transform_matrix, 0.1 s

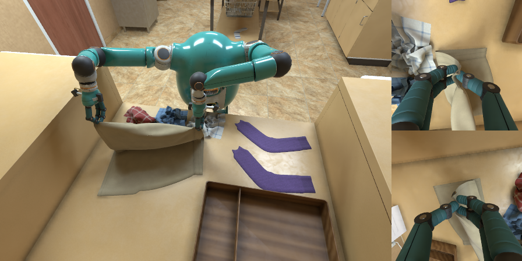R 457 -471 263, 24 -12 -96, -95 16 -25, 0, tips 0 -5 142, 12 7 145, -12 6 145. L 419 -45 171, 13 -3 -99, 99 -11 13, 0, tips 0 7 143, 12 -6 144, -12 -7 145. Base. Camera 1028 -7 878, -64 -6 -77, -3 100 -5
right matrix: -0.184 -0.954 0.237 0.457 -0.980 0.159 -0.119 -0.471 0.076 -0.255 -0.964 0.263; gripper: 0.000; thumb: 0.000 -0.005 0.142; index: 0.012 0.007 0.145; middle: -0.012 0.006 0.145
left matrix: 0.113 0.986 0.125 0.419 0.993 -0.109 -0.032 -0.045 -0.018 0.128 -0.992 0.171; gripper: 0.000; thumb: 0.000 0.007 0.143; index: 0.012 -0.006 0.144; middle: -0.012 -0.007 0.145
base: 0.000 0.000 0.000

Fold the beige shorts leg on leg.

right matrix: -0.184 -0.954 0.239 0.457 -0.980 0.159 -0.119 -0.472 0.076 -0.256 -0.964 0.264; thumb: 0.000 0.011 0.133; index: 0.012 -0.006 0.138; middle: -0.012 -0.008 0.138
left matrix: 0.113 0.986 0.126 0.419 0.993 -0.109 -0.032 -0.045 -0.018 0.129 -0.991 0.171; thumb: 0.000 -0.009 0.134; index: 0.012 0.006 0.138; middle: -0.012 0.006 0.139
